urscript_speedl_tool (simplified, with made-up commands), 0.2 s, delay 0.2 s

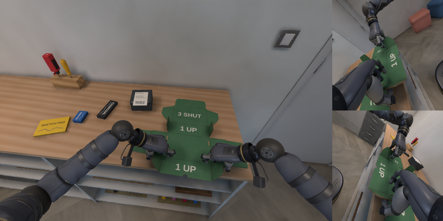R 191 588 271, -11 99 5, -92 -12 37, 28, tips 16 17 107, 16 77 108, 6 43 74, -10 40 66, -21 39 60. L -20 589 306, 12 99 1, -99 12 -6, 28, tips 16 -17 106, 16 -77 108, 6 -44 74, -10 -40 66, -21 -39 60. Base. Camera 622, 0 71 71, 100 0 0

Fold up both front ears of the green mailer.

right: speedl(in_tool([0.000, 0.000, 0.000, 0.00, 0.00, 0.00]), a=5)
right: rq_move(182)
right: set_thumb([-0.005, 0.005, 0.001])
right: set_index([0.000, 0.000, 0.000])
right: set_middle([0.000, 0.000, 0.000])
right: set_ring([0.000, 0.000, 0.000])
right: set_little([0.000, 0.000, 0.000])
left: speedl(in_tool([0.000, 0.000, 0.000, 0.00, 0.00, 0.00]), a=5)
left: rq_move(182)
left: set_thumb([0.000, 0.000, 0.000])
left: set_index([0.000, 0.000, 0.000])
left: set_middle([0.000, 0.000, 0.000])
left: set_ring([0.000, 0.000, 0.000])
left: set_little([0.000, 0.000, 0.000])
set_base([0.000, 0.000, 0.00])
